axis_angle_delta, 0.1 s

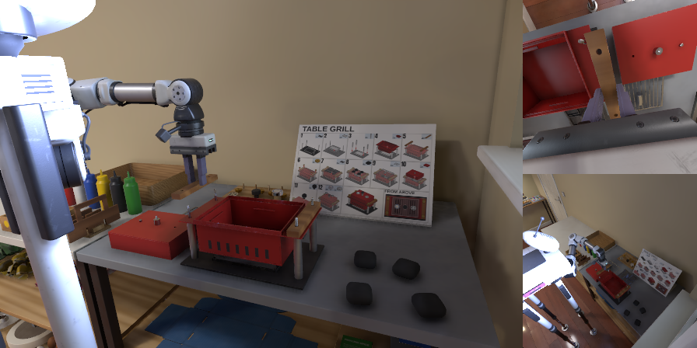R 538 -98 183, 1 0 -100, -1 100 0, 25. Base. Camera -128 -604 423, 87 42 -28, 41 -91 -6

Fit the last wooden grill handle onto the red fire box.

position: -1.7 -2.5 1.0; rotation: -0.80 0.60 0.05 0.4; gripper: 0.0
base: 0.0 0.0 0.0
